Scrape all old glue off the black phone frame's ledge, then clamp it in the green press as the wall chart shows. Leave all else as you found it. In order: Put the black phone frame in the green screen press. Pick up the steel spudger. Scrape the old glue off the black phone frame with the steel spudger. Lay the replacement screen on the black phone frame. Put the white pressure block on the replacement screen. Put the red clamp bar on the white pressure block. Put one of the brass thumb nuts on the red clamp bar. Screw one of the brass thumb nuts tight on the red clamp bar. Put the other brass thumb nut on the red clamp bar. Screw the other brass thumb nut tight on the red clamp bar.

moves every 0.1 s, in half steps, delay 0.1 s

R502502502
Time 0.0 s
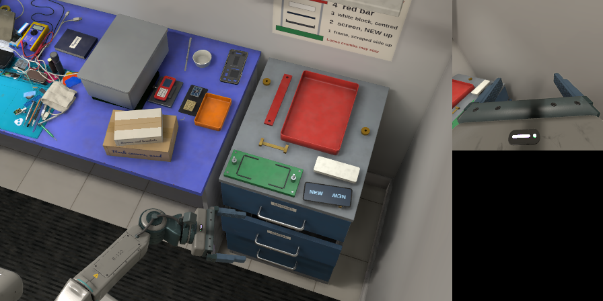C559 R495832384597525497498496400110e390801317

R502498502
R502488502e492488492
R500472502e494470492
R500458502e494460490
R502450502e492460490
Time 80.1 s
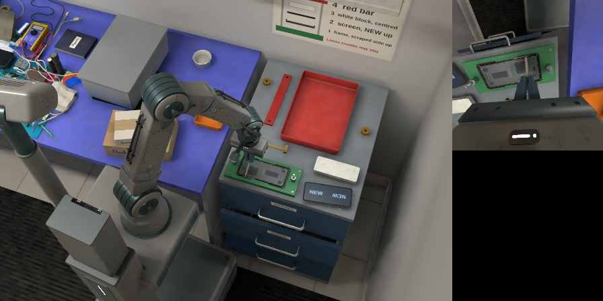C559 R498903481501600501412501547004e447778455

R490504496498540502500
R490504496498540502500
R490504496500540502500
R494504494500540502500
R498504492500540502500
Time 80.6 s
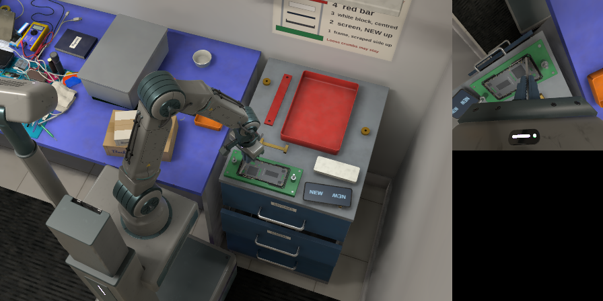C559 R496903481501600500434500575004e445777456

R500506492500540502500
R500506494500540502500
R500506494500540502500
R498506496500540502500
R498506494500540502500
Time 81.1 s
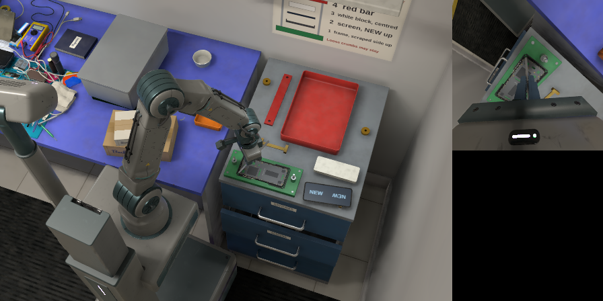C559 R497903479501600500465501594004e444777458

R500506494502540502500
R500506494502542502500
R500506496502540502500
R500506500502540502500
R500504500502540500500
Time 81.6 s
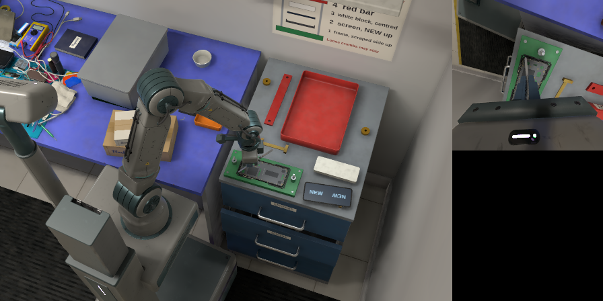C559 R498903477500600499500501600005e444778459

R500504504502540500500
R502504508502540500500
R504506514502532500500
R504506516502520500500
R504506520502510500500
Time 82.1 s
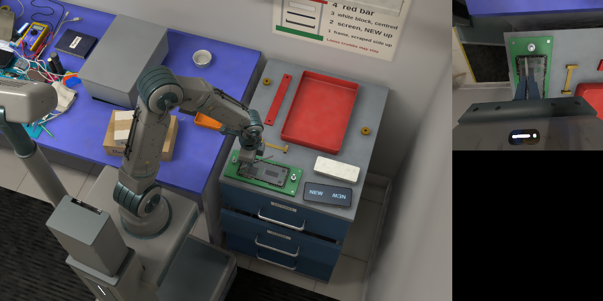C559 R499903478500600499532501595005e444778462

R502504522
R500504516
hold
R498506506504502502500
hold
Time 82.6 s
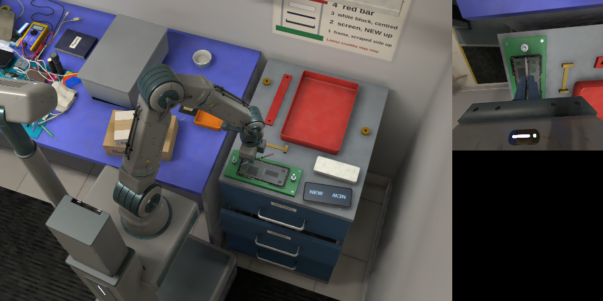C559 R500903480501600499534501594004e444779464

hold
R498506506502516500500
R500506508502532500500
R500506510502538500500
R498506512502538500500
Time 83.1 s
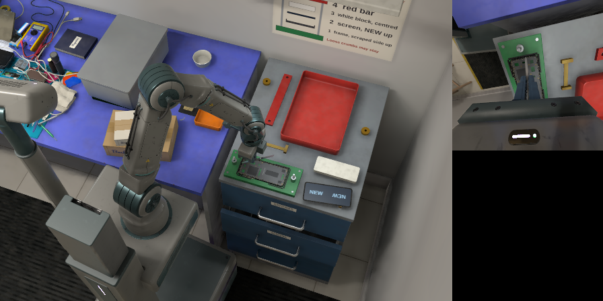C559 R500903481500600499545500589005e444779465

R496506512502538500500
R496506512502540502500
R494506510502540502500
R494506508502538500500
R492506506502538500500
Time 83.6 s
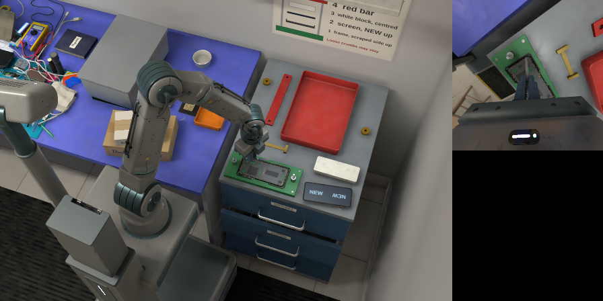C559 R500903483500600499575501566004e443780468

R492506502502540500500
R492506502502540500500
R494506502502538500500e490502512
R494506500502538500500
R494506500502540498500
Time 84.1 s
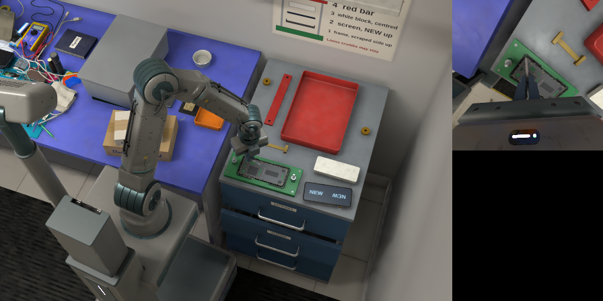C559 R498903482499600499593501536004e440780470

R496506502502540498500
R496506502502540498500
R496506500500540498500
R498506500500540498500
R500506500500540498500
